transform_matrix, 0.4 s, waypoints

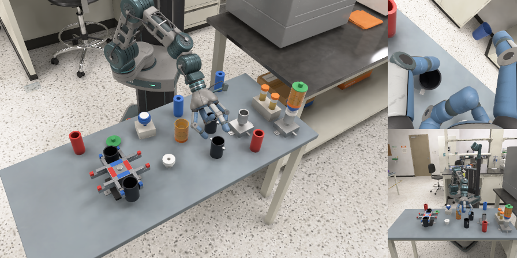R 528 447 147, 55 52 -65, 68 -73 -1, 63, tips 0 -41 157, 93 0 158, 0 41 157, 24 0 99. Base. Camera 1386 514 1055, -68 -11 -73, -21 98 4
matrix: 0.479 0.680 0.555 0.528 0.437 -0.733 0.522 0.447 0.762 -0.007 -0.648 0.147; gripper: 0.063; thumb: 0.000 -0.041 0.157; index: 0.093 0.000 0.158; middle: 0.000 0.041 0.157; ring: 0.024 0.000 0.099
base: 0.000 0.000 0.000

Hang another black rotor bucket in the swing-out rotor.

matrix: 0.471 0.685 0.556 0.513 0.436 -0.729 0.528 0.461 0.767 -0.006 -0.641 0.130; thumb: 0.000 -0.042 0.158; ring: 0.023 0.000 0.099
